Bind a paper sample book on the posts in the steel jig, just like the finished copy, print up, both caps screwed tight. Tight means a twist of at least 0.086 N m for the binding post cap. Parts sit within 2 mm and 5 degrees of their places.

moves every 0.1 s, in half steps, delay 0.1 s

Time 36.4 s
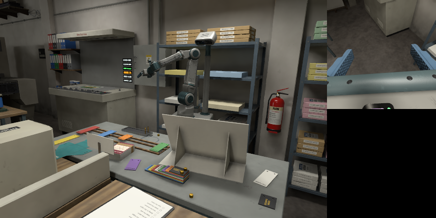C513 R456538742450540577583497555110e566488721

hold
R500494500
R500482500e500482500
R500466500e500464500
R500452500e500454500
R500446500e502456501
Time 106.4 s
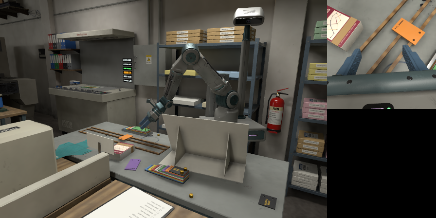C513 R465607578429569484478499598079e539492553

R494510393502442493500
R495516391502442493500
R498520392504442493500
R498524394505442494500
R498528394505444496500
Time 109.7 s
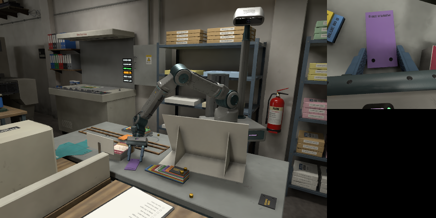C513 R464633512492579439401500514056e525519539

R501434560500532500500
R501434583498544501500
R501444598498552501500
R501454604500554500500
R502460606500556500500
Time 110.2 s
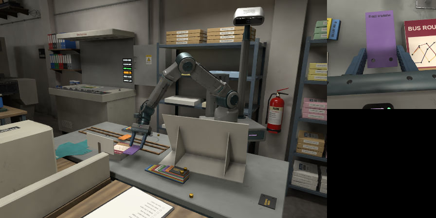C513 R464618529473578444410500544056e532503546

R502466608500556500500
R504470607500556500500
R504474607500556500500
R504480607500556500500
R505486609500556500500
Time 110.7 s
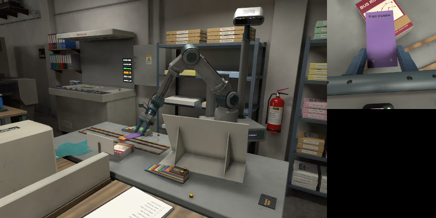C513 R464609556449578464442500582056e539492553

R505490611500556500500
R507494610501556502500
R507498610501556502500
R508506608500556500500
R509510610502556499500
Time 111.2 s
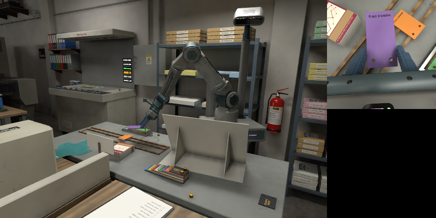C513 R465607584437578492489501599056e541490555

R511514609502556499500
R511518609502556501500e472528504
R509528604501552502500e464536504
R510536593500548500500e459544502
R509534566500534500500e464542498
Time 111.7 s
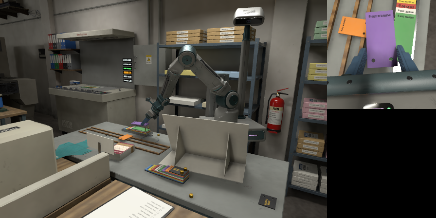C513 R467612612441577523537500593056e534496556

R506526542502522499500e474532497
R504514520e487518498
Re495506497
hold
hold
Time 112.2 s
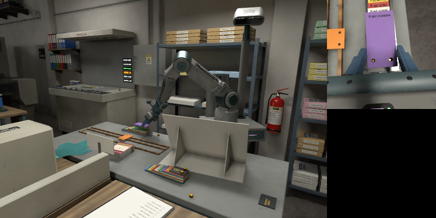C513 R468617623447578534553500585056e528503556

R499502498
R499506498
R498512499
R498516499
R500522500
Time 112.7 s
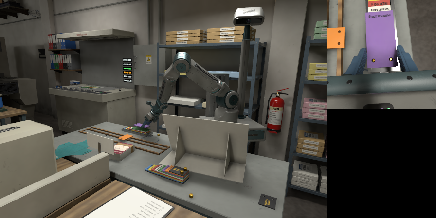C513 R468619622446578534553500585056e528504556

R502528499
R500524500501500502500
R500516500501500502511
R500506500
hold
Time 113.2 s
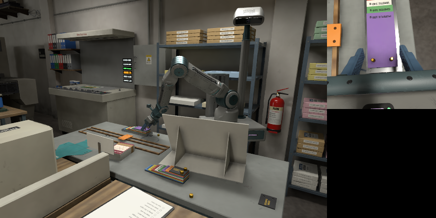C513 R468624622446577534553500585067e524510553

hold
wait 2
R498486501500498500500
R495472497500494500500
R488462493501482502500e520462525
R478462488501468504500
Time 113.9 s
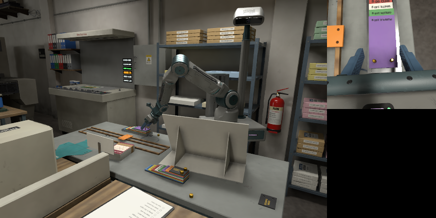C513 R467621622445577532550500586067e525508554

R466474483502458506500
R460488478502450506506
R460500476502446506500
R462502476502446508505
R464504477500446508500
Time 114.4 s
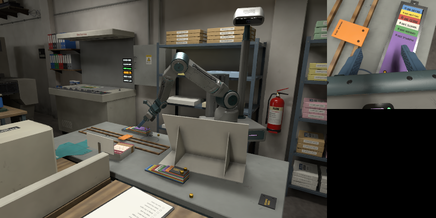C513 R459617617433574508512500599078e526504563

R464504475498446507503
R462504476498446507500
R464506475498446507500
R466506477498446507500
R466506477496446507500
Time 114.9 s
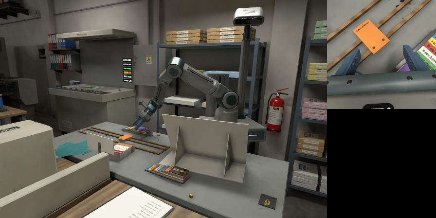C513 R449618610433569474464500593081e520511573

R468508476496446507500
R470510475496446507500
R473514479495450506500
R474520483495454504500
R482522487497466503500
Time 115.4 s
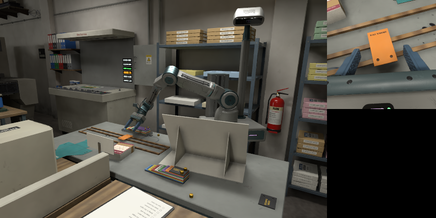C513 R442621604449564443426500567081e514524584

R489520491499478502500
R496510495499490502500
hold
R500500500
hold
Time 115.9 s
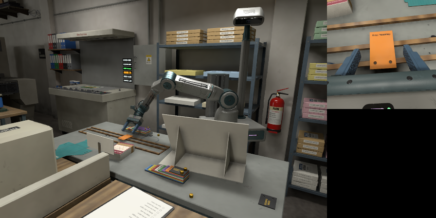C513 R439624603456563435417500556081e511533589

R499500498500500500496
R497508497
R494518493500500500494
R492526488
R492528488
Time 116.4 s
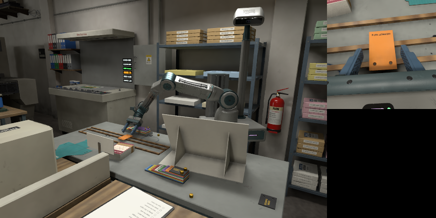C513 R439626602456563435417500556071e511534588

R495524491
R497516497
hold
hold
R502500499500500500473
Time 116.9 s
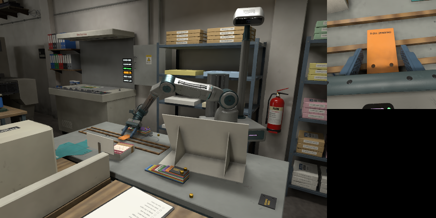C513 R438631600456563436417500556071e510538588

hold
hold
R500500500
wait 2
R502486501500504500500
R506472505500508500500
R511458509500520500500
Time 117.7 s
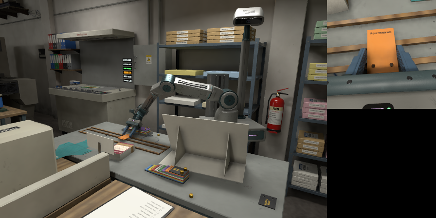C513 R438629600455563436418500557056e510537588

R519456515500532500500
R525462520500544500500
R528472525500550500500
R531482527500554500500
R531486528500554500500
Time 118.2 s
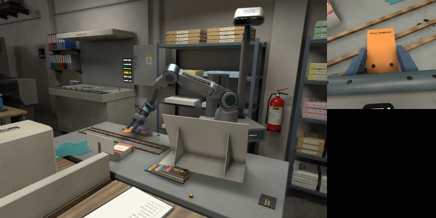C513 R443620605436562455442500582056e515521582

R533486528499552498500
R533486528499552498500
R535486527500554500500
R535488527500554500500
R536488529500554500500e521472458
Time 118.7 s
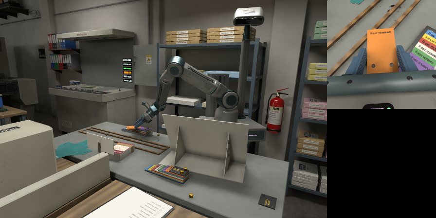C513 R452617613423563489487500599056e521510573

R537490529500554500500e520478455
R539492528502554499500e518484447
R539494528502554499500
R537500527500550500500
R534508523500546500500
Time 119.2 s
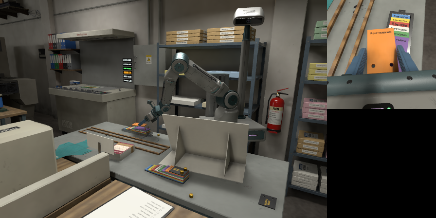C513 R462614620427563526534500594056e526505561

R526512517500534500500
R515512510500522500500
R506508507
R501504502502504499500
hold
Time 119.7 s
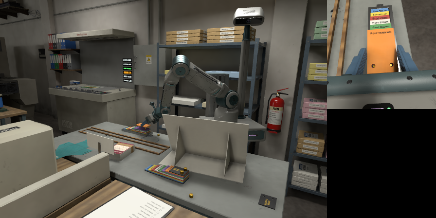C513 R466617624434563541553500585056e526508552

hold
R500502500
R498504501
R498508501
R498514501
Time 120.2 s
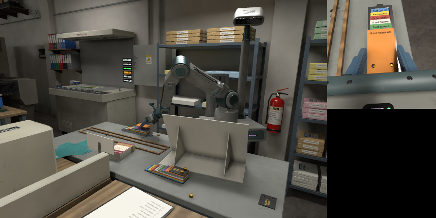C513 R466617624434563542554500584056e525509551

R500520500
R500524500
R500518500
R500514500500500500511
hold
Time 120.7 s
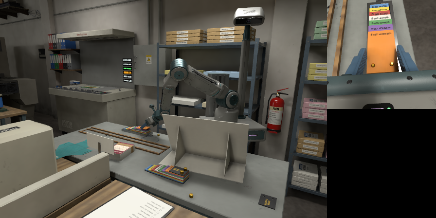C513 R466622624434563542554500584056e523513550

hold
hold
R500500500
hold
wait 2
R502482499
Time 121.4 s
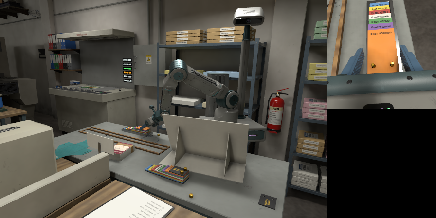C513 R466623624434563542554500584067e523515550

R501460498e522456510
R504426493e545426510
R509400487498498499500e566406506
R513384471e587398498
R517384460499498498500e600400492
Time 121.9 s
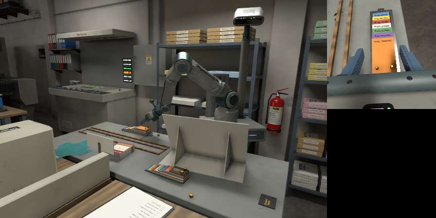C513 R467609622434563541553500585067e531502551

R525392443499496498500
R531402428499494498500
R539416414499492498500
R543430404499490498500
R544446402498490499500
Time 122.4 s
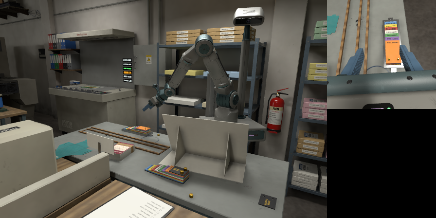C513 R474582607433564538549500587067e559480547

R544456402499492498500
R546464401499492498500
R550468398499490498500
R553472395499488498503
R558474391500488500500
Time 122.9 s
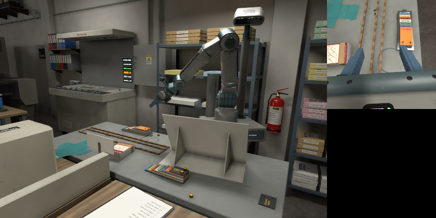C513 R486571581432566531542500591067e588474537

R561476387500488500503
R563478386502486499500
R563478388501486502500
R566478389501486502500e622536483
R570478390501486502504e621540492
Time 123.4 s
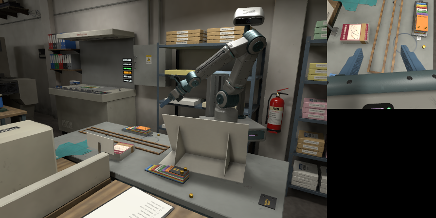C513 R503565553429566523531500595072e618478530

R573478391501484504500
R574478395501482504500
R576476395501482504500
R578476394501482504504
R580478395502480506500e589546528
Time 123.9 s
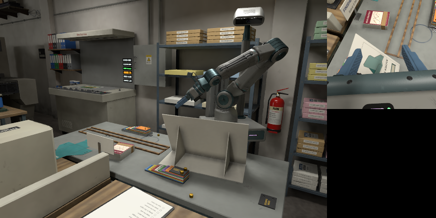C513 R522559526424564513517500599076e647488532

R581480397500480506500e580544531
R583480399500478506500e571540536
R585482398499476504500e559534539
R586486400499474504500
R588490402500474506500
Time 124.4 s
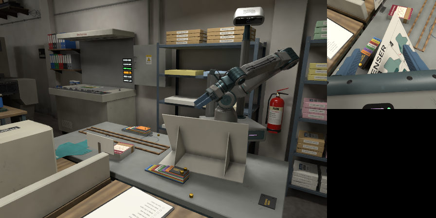C513 R544554500420560498498500600080e667499541

R588492402500472506500
R590496401499470504500e530518533
R590502403499466502500e521512529
R592512402499462502500
R592520402499460502500
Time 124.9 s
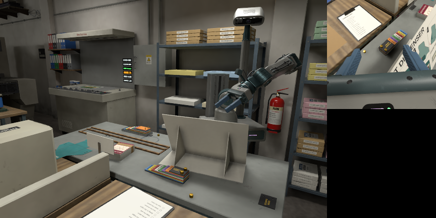C513 R568552476421556478473500596080e676505550

R589534405498458501500
R586548408500456500500
R582564416499456498500
R574580424501458498500
R563594436501460498500
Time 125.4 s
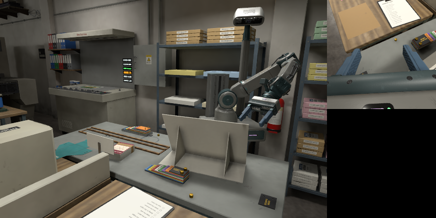C513 R591563452433555450440500580080e675503552

R551606446501466498500
R542616457501472498500
R532622468501476498500
R524626476501482498500
R516628483499486498500e499562434
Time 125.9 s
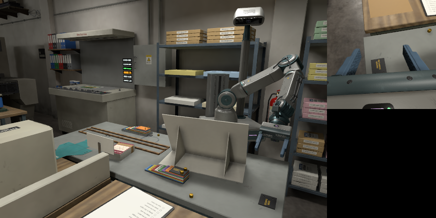C513 R604590439450557435420499560080e672508539

R511626488499490498500
R505622494502494499500
R501602498502496499500
R502574499
R500542500
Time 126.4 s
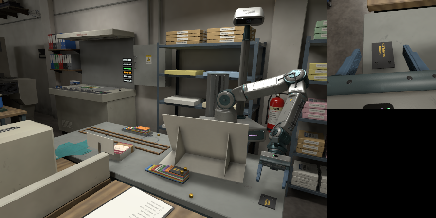C513 R607621436456558431416499554080e675527526

R498518501
hold
hold
hold
hold
R497508497500500500497
